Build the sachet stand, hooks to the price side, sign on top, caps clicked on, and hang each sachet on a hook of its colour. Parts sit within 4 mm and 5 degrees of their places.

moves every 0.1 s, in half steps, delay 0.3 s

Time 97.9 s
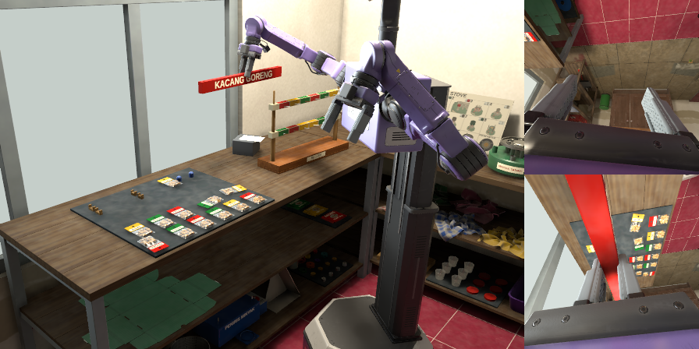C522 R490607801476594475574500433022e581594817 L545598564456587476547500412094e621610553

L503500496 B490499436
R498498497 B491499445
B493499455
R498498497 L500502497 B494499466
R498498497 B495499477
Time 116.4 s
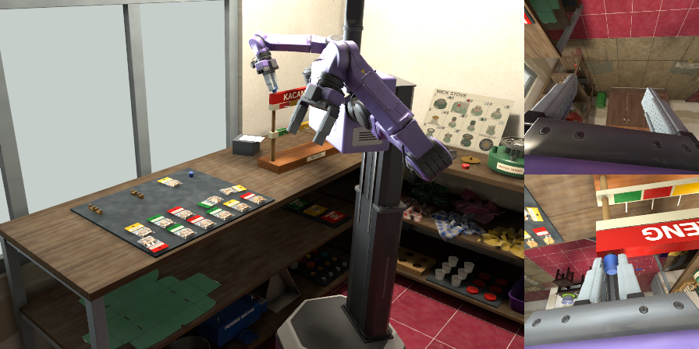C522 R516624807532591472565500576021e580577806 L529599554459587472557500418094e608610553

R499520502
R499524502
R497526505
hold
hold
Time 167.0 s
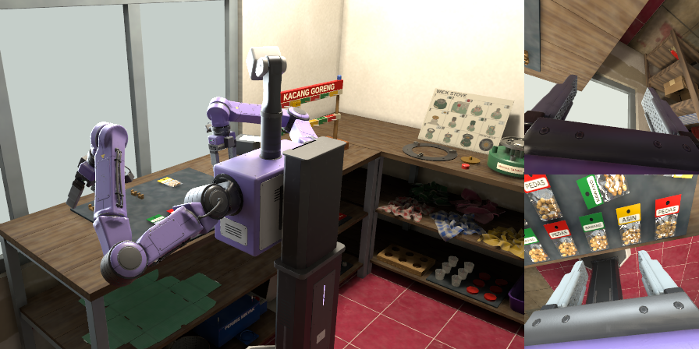C522 R467675684512599491566499575074e530640731 L378652576453587517465500406094e422664510

R443592405478500479500
R449598416479500482500
R464596436484500486500
R477592458
R487570478
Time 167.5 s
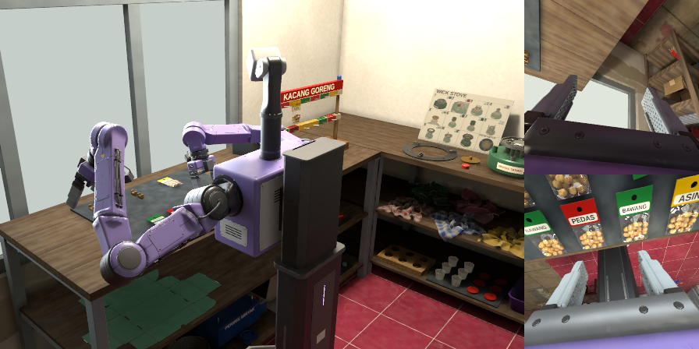C522 R455693664528593477565499576074e509653724 L378652576453587517465500406094e422664510

R495544490
hold
hold
hold
hold
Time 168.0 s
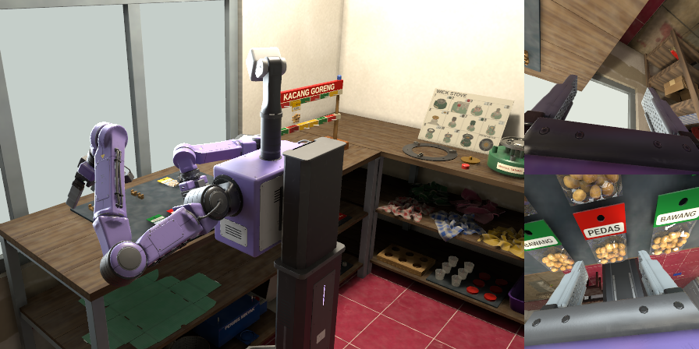C522 R452706659532591473565500576074e505661720 L378652576453587517465500406094e422664510

R497514501
R495528502499500497500
R495540502
R497540501
R500528500
R500516500
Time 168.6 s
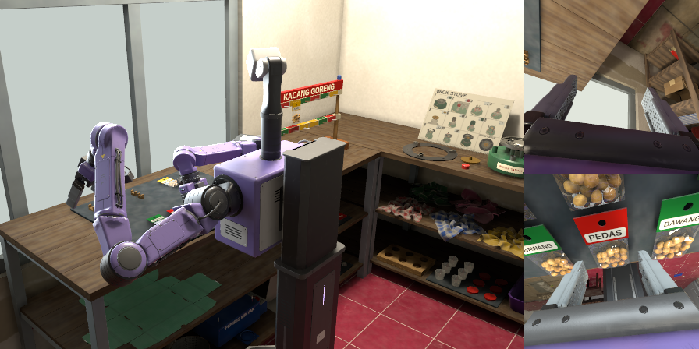C522 R451710659533590472565500576074e504662720 L378652576453587517465500406094e422664510

hold
R500502500500500500474
hold
hold
hold
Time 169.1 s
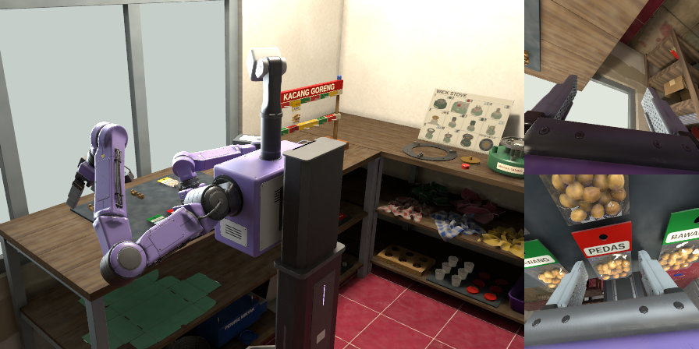C522 R451713659533590472565500576055e504664719 L378652576453587517465500406094e422664510

R502494501
R503470503
R507444511
R524426534501502503500
R544424560503502503500
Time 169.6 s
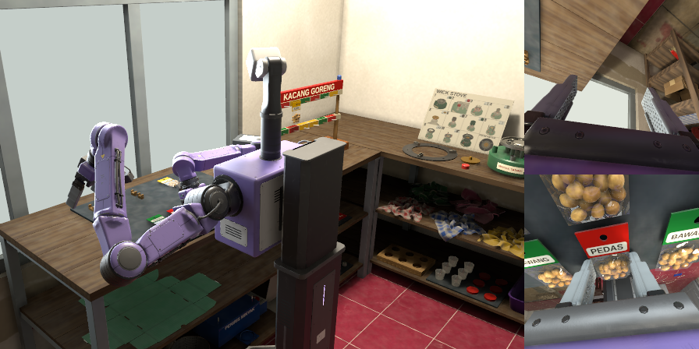C522 R451712659533590472565500576050e504663719 L378652576453587517465500406094e422664510

R567436586504500506500
R578452602504500506500e608464554 L502498501
R583464611506500506500e619472547
R587472614508500507500
R587474614510500508500
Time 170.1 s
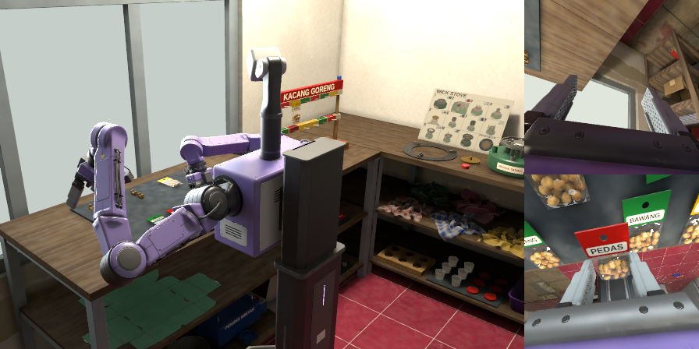C522 R460699671529592474566501575050e516655727 L378652576453587517465500406094e422664510

R588478617511500510500
R588478617513500511500
R587480618515500512500
R585482618516500514500
R585482618517500517500
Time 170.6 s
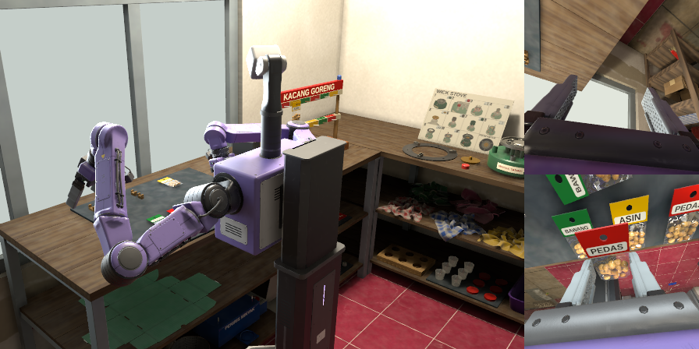C522 R477693694523595479566501575050e543649733 L378652576453587517465500406094e423664510

R585484618519500518500
R585484618521500518500
R585488620520502520500
R584488622522502521500
R586490622523502523500
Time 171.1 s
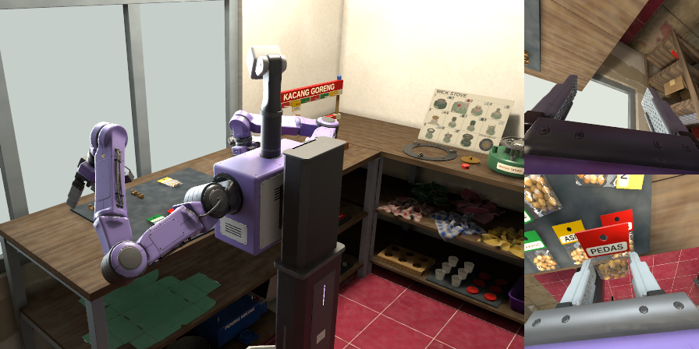C522 R494690717511599490566500575050e571646729 L378652576453587517465500406094e423664510

R586490622525500524500
R586490622528500527500
R583492623530502528500
R583492623530502530500
R583494623532502530500
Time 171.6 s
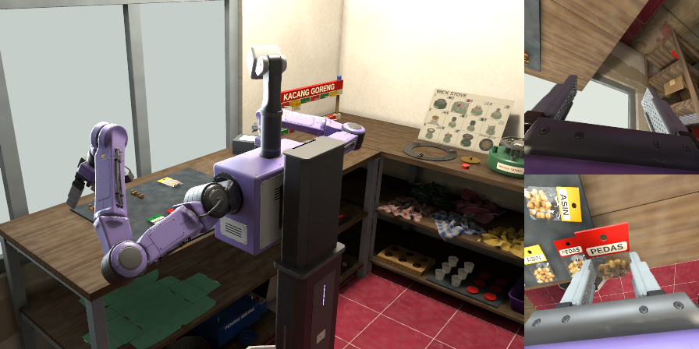C522 R510688741494600506567500574050e593649716 L378652576453587517465500406094e423664510

R583494623533502533500
R583496623535502534500e549532428
R581494623534504536500
R580496620536504536500
R577494617536504536500
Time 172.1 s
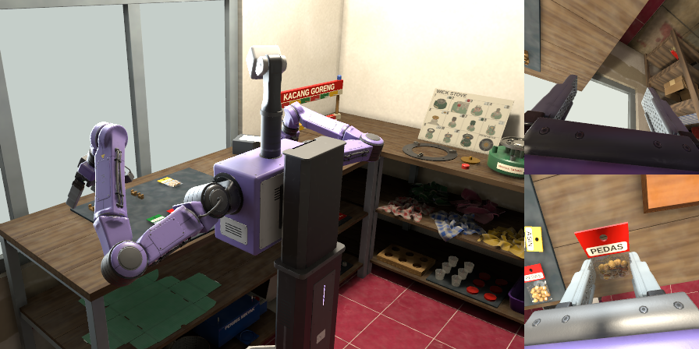C522 R526686765473593526568499573050e606656701 L378652576453587517465500406094e423664510

R576496612536502536500
R574498607536502536500
R573498605536502536500
R569498603536504536500
R565498602536504536500
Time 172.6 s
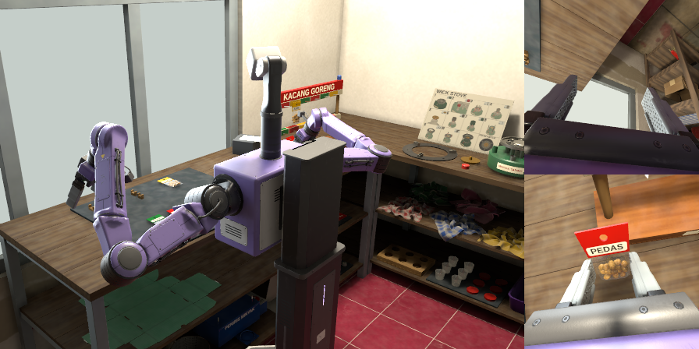C522 R541685788453575546569499572050e609664693 L378652576453587517465500406094e422664510

R548504604534504536500
R526510605530504530500
R496514594520502520500
R477514577513502511500
R474510548
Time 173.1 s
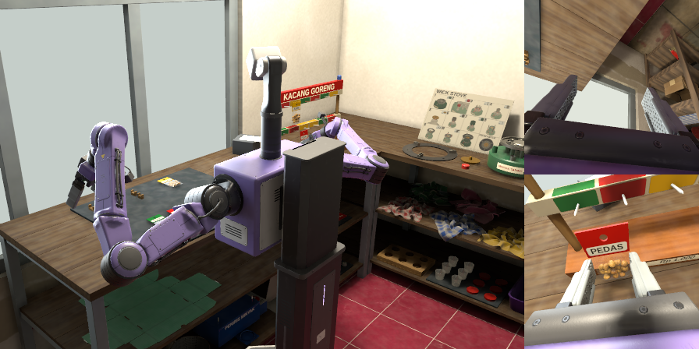C522 R553686808438549561571500571050e606674694 L378652576453587517465500406094e422664510

hold
hold
hold
hold
hold
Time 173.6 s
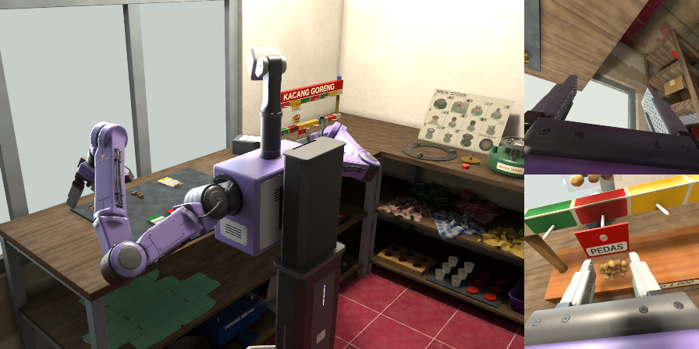C522 R549688818436543564571500570050e601674701 L378652576453587517465500406094e422664510

R493500508
R485500514
R478500520
R475502521
R477504522
R477504522
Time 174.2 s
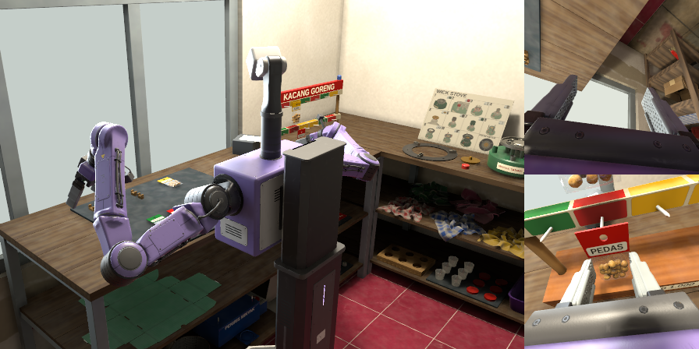C522 R547688820436543564571500570050e600673703 L378652576453587517465500406094e422664510

R477506522
R480508520
R486506516
R493502508
hold
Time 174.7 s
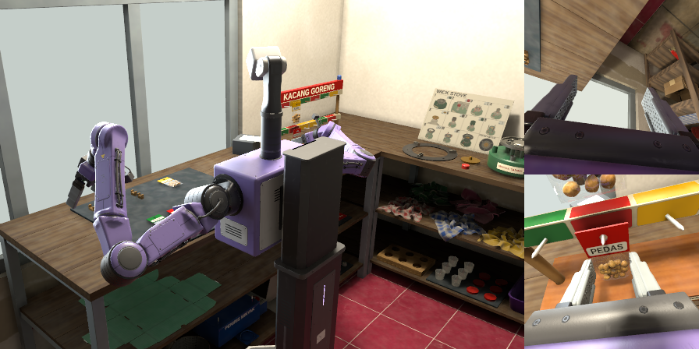C522 R543689825436543564571500570050e597671708 L378652576453587517465500406094e422664510

hold
R497500503
R494502506
hold
R496500505500500500511
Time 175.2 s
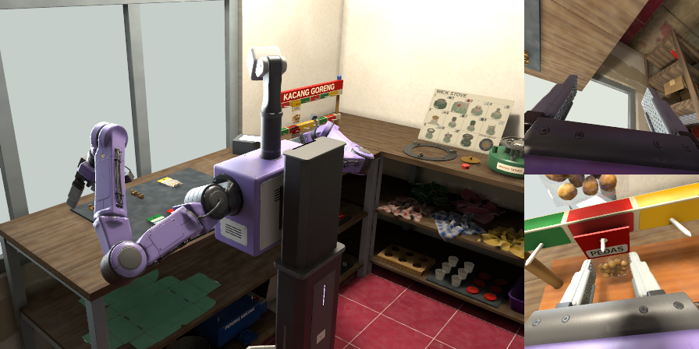C522 R542689826436543564571500570050e597670709 L378652576453587517465500406094e422664510

hold
hold
R500500500
R501500496
R518496481
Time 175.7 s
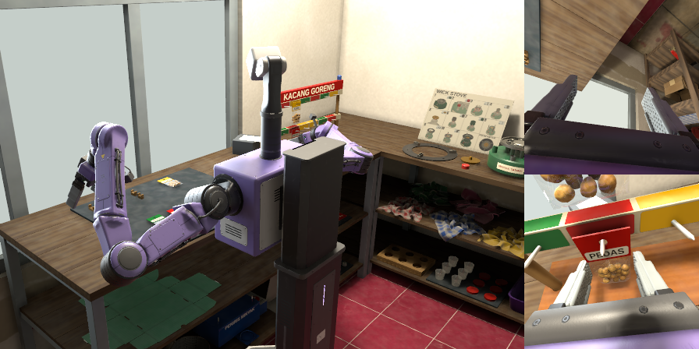C522 R541689827436543564571500570061e596669710 L378652576453587517465500406094e422664510

R531490460498500499500e528512463
R538482429494500494500
R528476404486498486500
R503476386478498477500
R476482379471498468500
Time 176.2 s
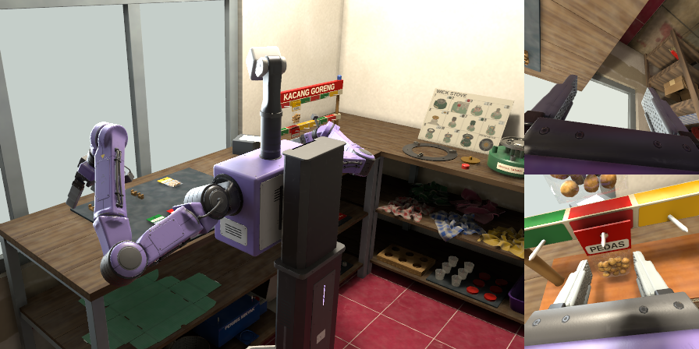C522 R545688822437544564571500570061e599671705 L378652576453587517465500406094e422664510

R454488373468498465500
R444492372465498462500
R440494370465498462500
R437496369465498462500
R435496368464498464500
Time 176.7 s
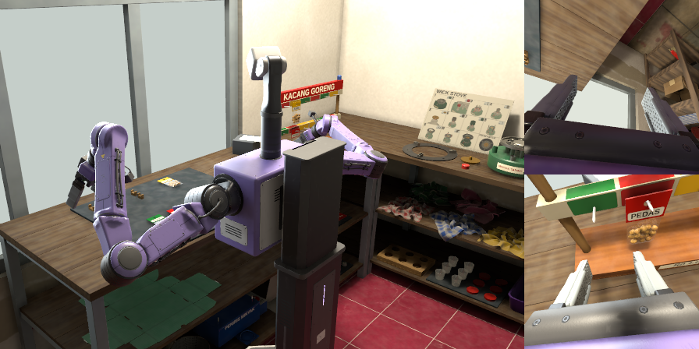C522 R541685798447565554570499571061e607667695 L378652576453587517465500406094e422664510

R431498367466498464500
R428498368465498466500
R426498369467498467505
R425498371467498467500
R423498372469496468505
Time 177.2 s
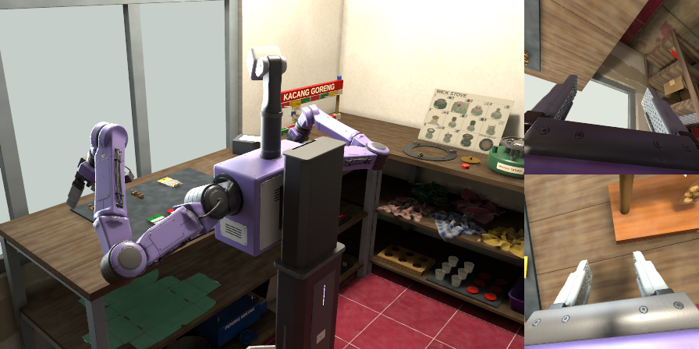C522 R527684769467588534569498572061e607659698 L378652576453587517465500406094e422664510

R419500375471496468500
R417502375470498470503
R414502378472498471500
R414502380473498473500
R411504381475498474500
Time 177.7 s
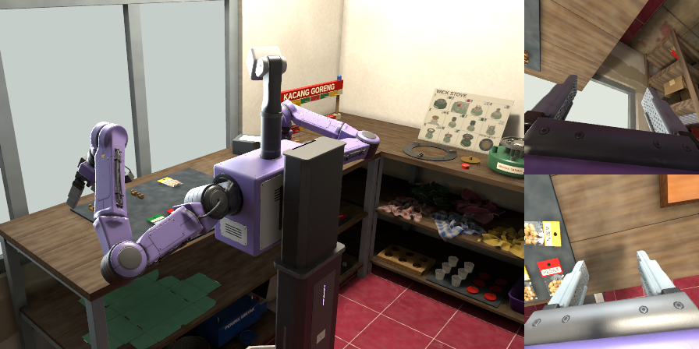C522 R513684747485597517568498573074e598652711 L378652576453587517465500406094e422664510

R410504385477498477500
R407506386477498477500e366474565
R404506389478498477500e361480556
R401508390478498479500e354486545
R401510392480500480500e350492533
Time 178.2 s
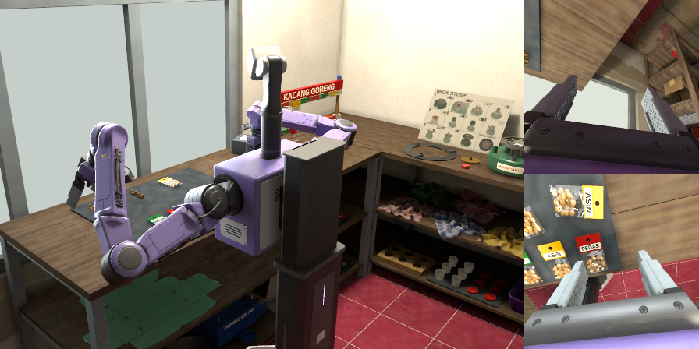C522 R495684724502600500567498574074e576645726 L378652576453587517465500406094e422664510

R397510395481500482500e350496521
R397512397483500483500e346506508
R394514400484498486500
R391516401486498486500
R390518403487500489500
